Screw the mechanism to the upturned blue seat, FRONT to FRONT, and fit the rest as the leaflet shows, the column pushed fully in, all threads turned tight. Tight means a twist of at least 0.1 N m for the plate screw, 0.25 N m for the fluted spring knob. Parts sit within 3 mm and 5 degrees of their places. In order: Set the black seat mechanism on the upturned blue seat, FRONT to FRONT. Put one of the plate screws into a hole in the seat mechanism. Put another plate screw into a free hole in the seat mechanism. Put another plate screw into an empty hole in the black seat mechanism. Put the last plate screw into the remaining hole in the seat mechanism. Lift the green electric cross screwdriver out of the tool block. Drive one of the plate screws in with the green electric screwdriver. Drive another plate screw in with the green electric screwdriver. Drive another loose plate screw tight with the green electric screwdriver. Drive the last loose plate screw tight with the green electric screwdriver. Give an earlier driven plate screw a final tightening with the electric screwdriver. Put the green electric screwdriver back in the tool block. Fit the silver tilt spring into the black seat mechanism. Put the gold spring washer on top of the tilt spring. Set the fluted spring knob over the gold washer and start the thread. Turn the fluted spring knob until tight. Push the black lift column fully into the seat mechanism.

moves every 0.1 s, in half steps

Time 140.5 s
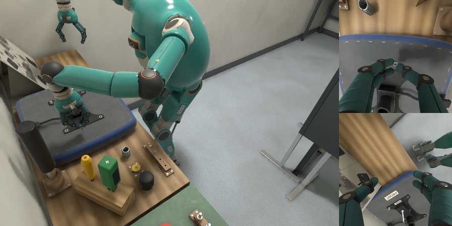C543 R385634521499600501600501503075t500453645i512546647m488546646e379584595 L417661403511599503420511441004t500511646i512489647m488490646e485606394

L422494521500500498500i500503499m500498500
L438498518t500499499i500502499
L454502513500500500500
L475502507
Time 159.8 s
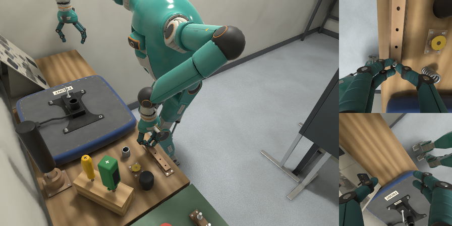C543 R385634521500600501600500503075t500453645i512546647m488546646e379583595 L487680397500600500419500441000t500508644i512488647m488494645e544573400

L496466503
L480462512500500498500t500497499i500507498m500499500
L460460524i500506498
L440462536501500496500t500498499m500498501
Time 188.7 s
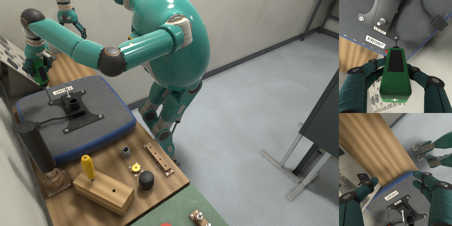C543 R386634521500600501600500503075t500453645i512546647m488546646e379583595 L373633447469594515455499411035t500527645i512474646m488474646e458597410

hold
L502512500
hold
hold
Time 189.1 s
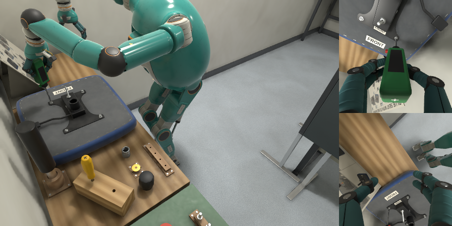C543 R386634521500600501600500503075t500453645i512546647m488546646e379583595 L373633447469594515455499411035t500527645i512474646m488474646e458597410

hold
hold
hold
hold
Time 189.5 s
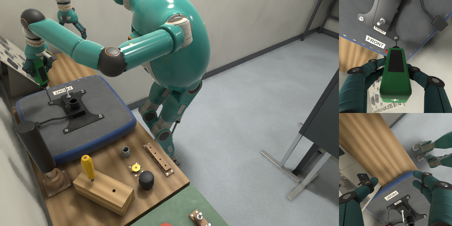C543 R386634521500600501600500503075t500453645i512546647m488546646e379583595 L373633447469594515455499411035t500527645i512474646m488474646e458597409

hold
hold
L500512500
hold
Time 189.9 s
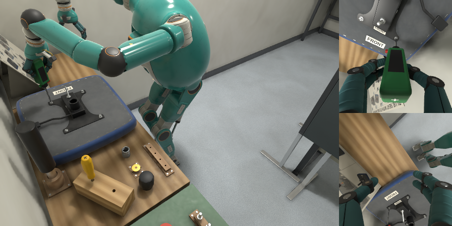C543 R386634521500600501600500503075t500453645i512546647m488546646e379583595 L373633447469594515455499411035t500527645i512474646m488474646e458597410

hold
hold
hold
hold
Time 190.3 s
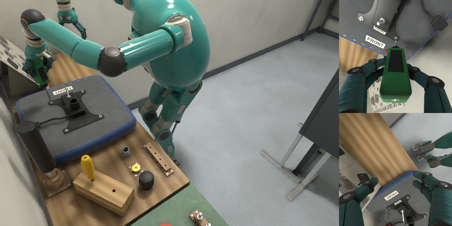C543 R386634521500600501600500503075t500453645i512546647m488546646e379583595 L373633447469594515455499411035t500527645i512474646m488474646e458597410

hold
hold
hold
hold
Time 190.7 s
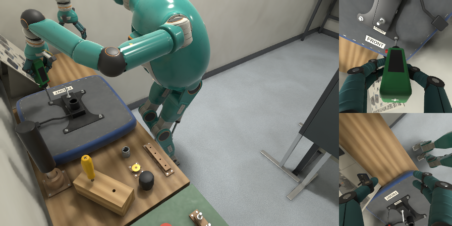C543 R386634521500600501600500503075t500453645i512546647m488546646e379583595 L373633447469594515455499411035t500527645i512474646m488474646e458597410

hold
hold
hold
hold
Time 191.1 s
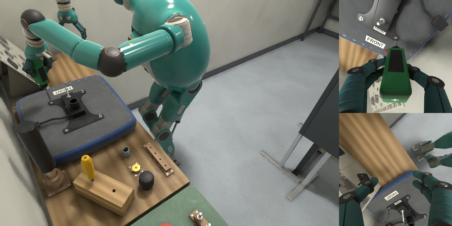C543 R385634521500600501600500503075t500453645i512546647m488546646e379583595 L373633447469594515455499411035t500527645i512474646m488474646e458597410

hold
hold
hold
hold
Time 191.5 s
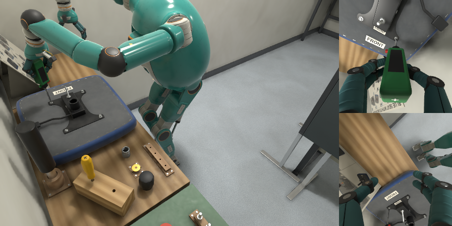C543 R385634521500600501600500503075t500453645i512546647m488546646e379583595 L373634447469594515455499411035t500527645i512474646m488474646e458597410

hold
hold
hold
hold
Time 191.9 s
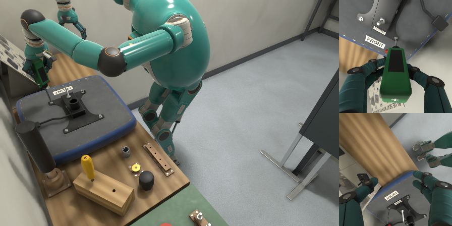C543 R385634521500600501600500503075t500453645i512546647m488546646e379583595 L373634447469594515455499411035t500527645i512474646m488474646e458597410

hold
hold
hold
hold
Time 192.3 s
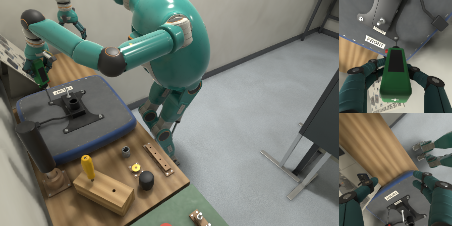C543 R385634521500600501600500503075t500453645i512546647m488546646e379583595 L373634447469594515455499411035t500527645i512474646m488474646e458597410

hold
hold
hold
hold
